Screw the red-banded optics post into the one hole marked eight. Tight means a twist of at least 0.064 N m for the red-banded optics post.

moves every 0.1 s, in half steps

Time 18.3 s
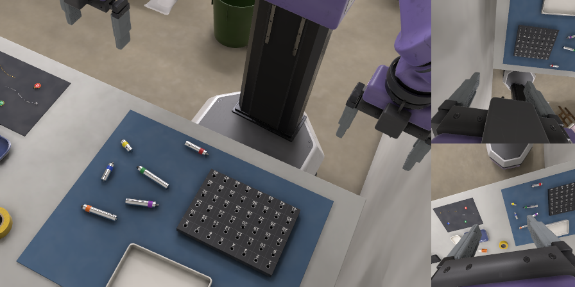C557 R460655407500600500586500449094e458587490 L569649349500600500414500551094e572582432

R500500500500500500460
R508508498500498500460
R522520494499492498460
R545542488497482495468
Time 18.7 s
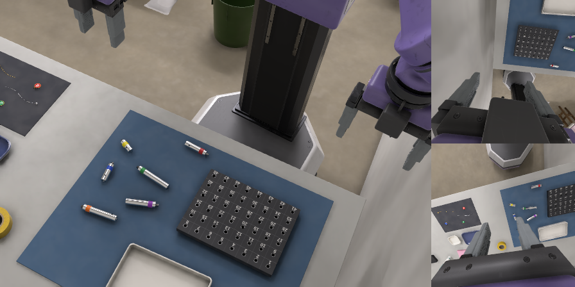C557 R463657406501600500588499452040e458588490 L569649349500600500414500551094e572582432

R566562480494470492500
R583580474490456489500
R591592472486444484500e470540461
R593598472481430483500e458554458
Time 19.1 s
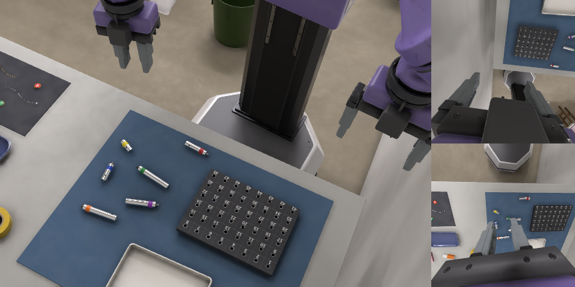C557 R478672402509599495598490480032e456592484 L570649349500600500414500551094e572582432

R591600472475420481500e452568459
R586600472469412481500e450576460
R581598475464408484500e449588462
R571594477460408486500
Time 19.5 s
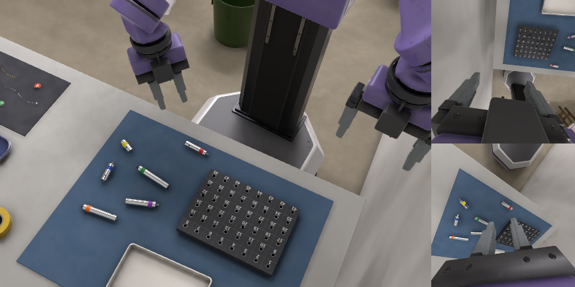C557 R494691396525596486591482538032e447606475 L569649349500600500414500551094e572582432

R564594481456410487500
R551594482453416489500
R542594487454424491500
R527580492464444495500
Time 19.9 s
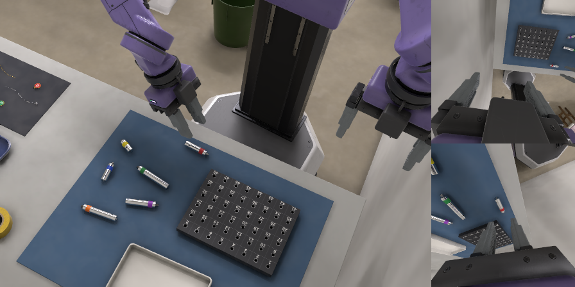C557 R503709393541589478557494582032e440624471 L569649349500600500414500551094e572582432

R515562495479468497500
R505538497488488499500
Re496518500
hold
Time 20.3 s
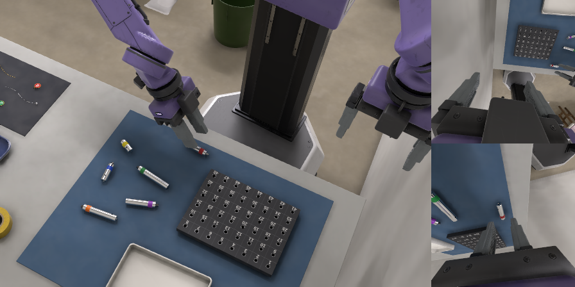C557 R505715393544587475549500587032e438632469 L569649349500600500414500551094e572582432

R500500500500500500500
hold
hold
R500512500
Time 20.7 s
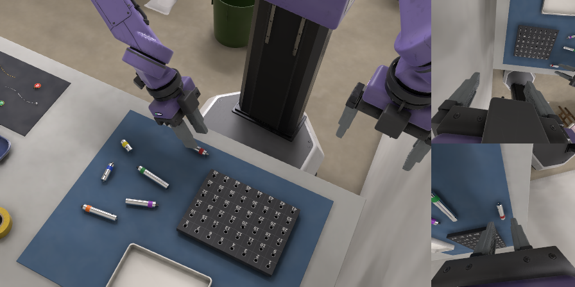C557 R505715393544587476549500587032e438632469 L569649349500600500414500551094e572582432

R498530501
R498540501
R500540500
R500530500
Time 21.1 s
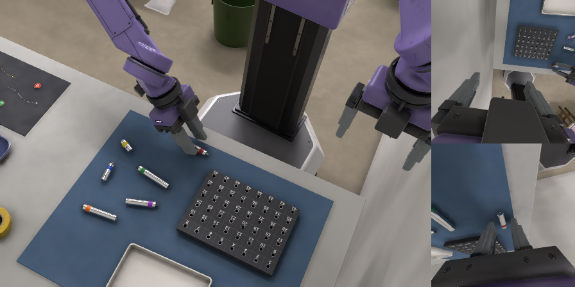C557 R505722393544587476549500587032e438635468 L569649349500600500414500551094e572582432

R500520500
R500508500
hold
hold
R500500500500500500468
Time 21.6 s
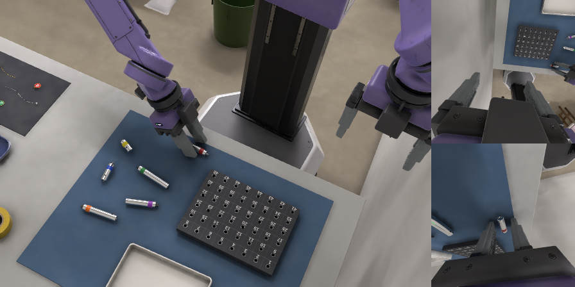C557 R505724393544587476549500587032e439637467 L569649349500600500414500551094e572582432

hold
hold
hold
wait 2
R499480498502502499500
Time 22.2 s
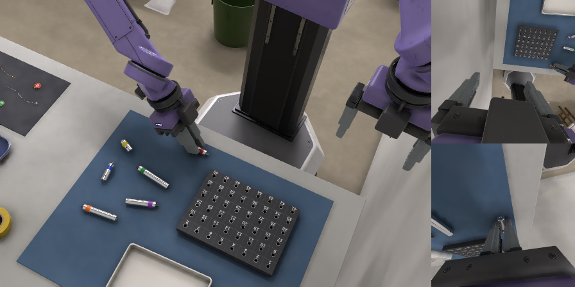C557 R504724393544587476549500587012e439637467 L569649349500600500414500551094e572582432

R498458492505508496500
R497438475515532484500e499478507
R496436460527558472500e503484501
R497444451536576463500e505486497
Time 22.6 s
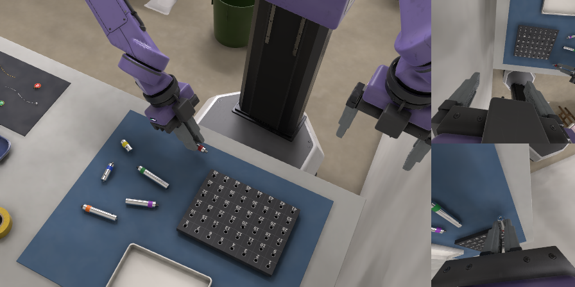C557 R504715389547585474564488576012e439633468 L569649349500600500414500551094e572582432

R496458449541580461500e512490488
R497470451542580458500e510496489
R495476452544580457500e511502486
R496482453546578456500
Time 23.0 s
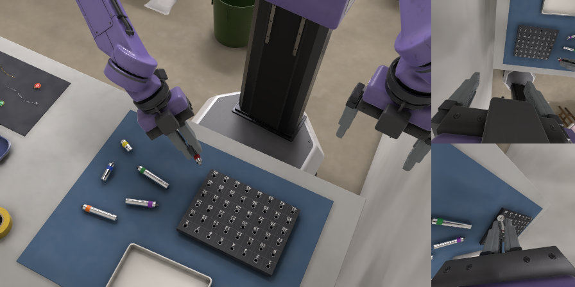C557 R503708380554579471584453527012e441632466 L569649349500600500414500551094e572582432

R496486453547576455500
R496488453549572455500
R496490453551572454500
R496492453553570453500
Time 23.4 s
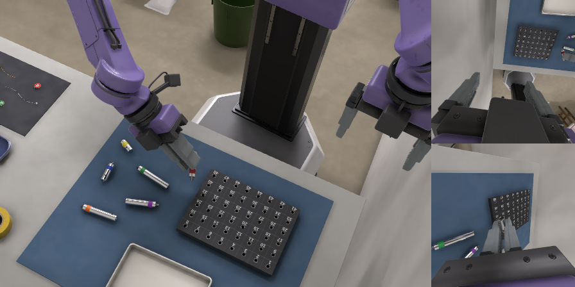C557 R502706371561572467565430470012e444633462 L569649349500600500414500551094e572582432

R496494453555568452500
R494496454556566451500
R494500454556564451500
R494502454558562450500e520534477
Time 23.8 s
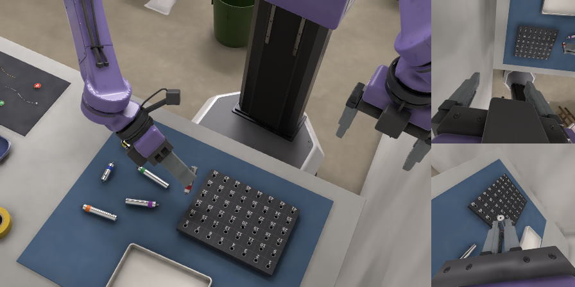C557 R501705362568564464519437425012e448637457 L569649349500600500414500551094e572582432

R496506453560560449500
R495510452562558449500
R495516452562556449500
R495524456556548454500
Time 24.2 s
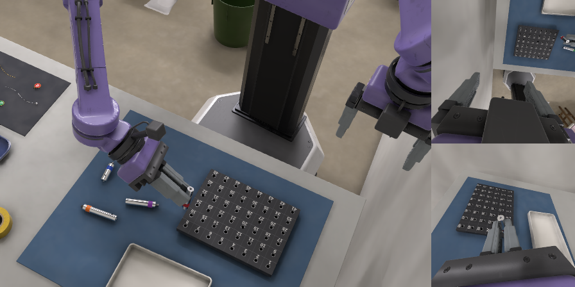C557 R500707353574555461471474408012e454645452 L569649349500600500414500551094e572582432

R495530462545538463500
R497530475526522476500
R498528487511510490500
R500518496
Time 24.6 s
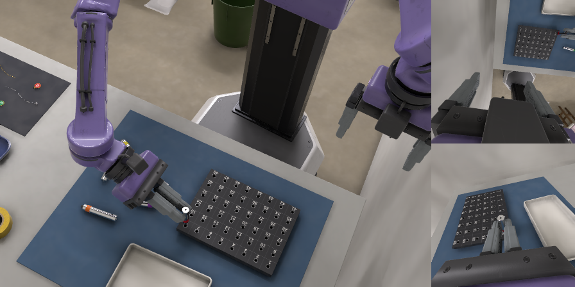C557 R500712348576550459453500412012e461654448 L569649349500600500414500551094e572582432

hold
R500500500500500500500
hold
hold
R499502498
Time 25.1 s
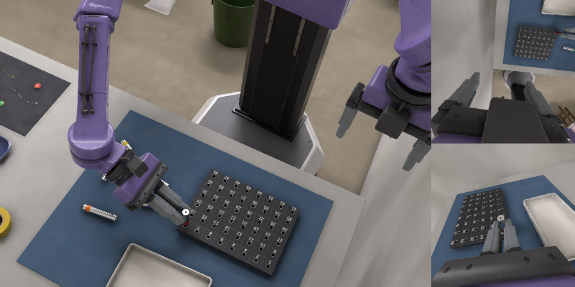C557 R500713347576550459452500412012e462654448 L569649349500600500414500551094e572582432

R499506498
R499508498
R500506500
R500504500
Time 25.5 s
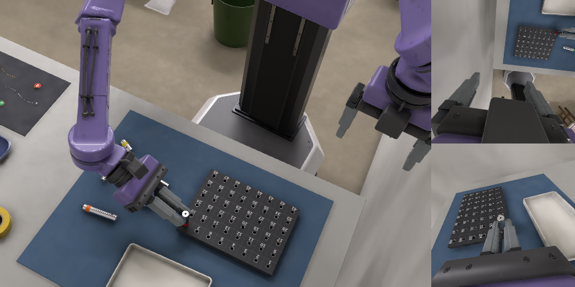C557 R500715347576550459453500412012e463656447 L569649349500600500414500551094e572582432

R500502500500502500500
R500502500500510500500
R500502500500520500500
R500502500500534500500
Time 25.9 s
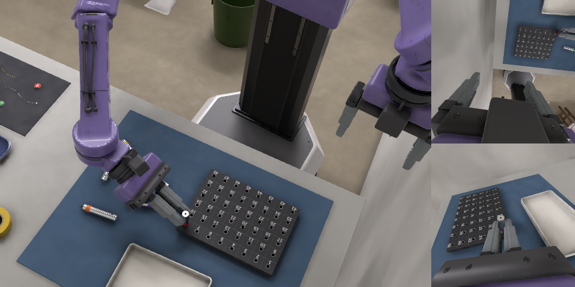C557 R500715347572550452445499417012e459653449 L569649349500600500414500551094e572582432

R500502500502546499500
R500502500502560499500
R502502499502570499500
R502502499504576498500
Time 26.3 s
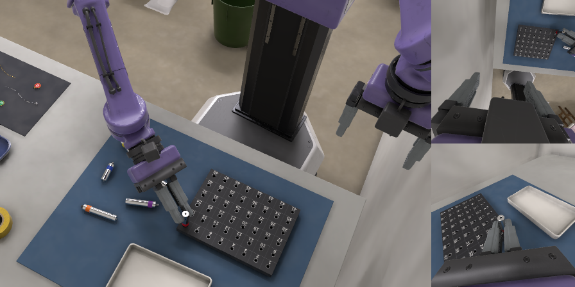C557 R500715347547549426416499446012e449647455 L569649349500600500414500551094e572582432

R502504499504576498500e486518513
R502504499504576498500
R502502499502578499500
R501504497501578497500
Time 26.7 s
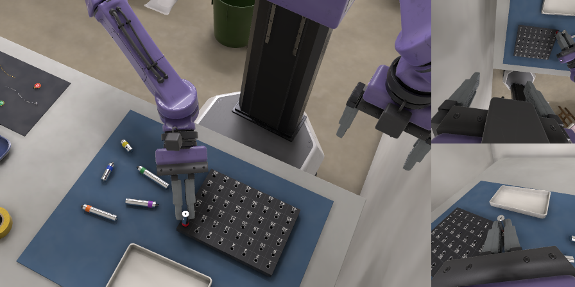C557 R500715347504550413400498494012e450650455 L570649349500600500414500551094e572582432

R501504497501578497500 L500500500
R501504497501578497500
R501504497501578497500
R501504497499578498500
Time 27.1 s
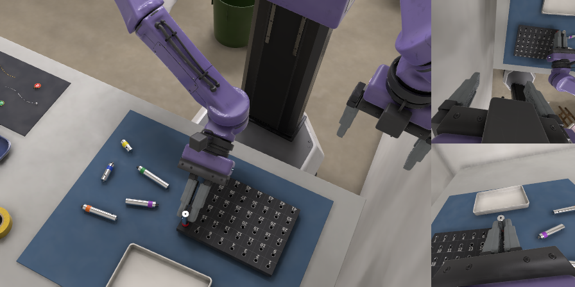C557 R500715347466550420408499538012e466651445 L570649349500600500414500551094e572582432

R501504497499576498500
R501504497498562496500
R501504497498544496500
R499504498499522498500
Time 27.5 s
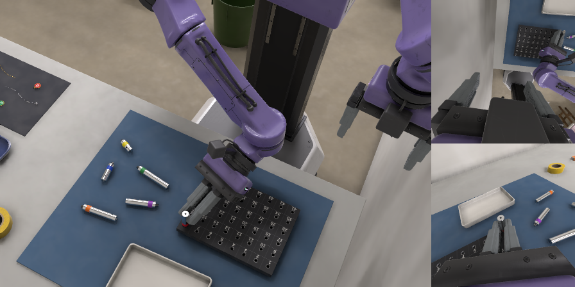C557 R500715347436549442433499574012e486654440 L570649349500600500414500551094e572582432

hold
R499504498501502497500
hold
hold
R500504500499500498513
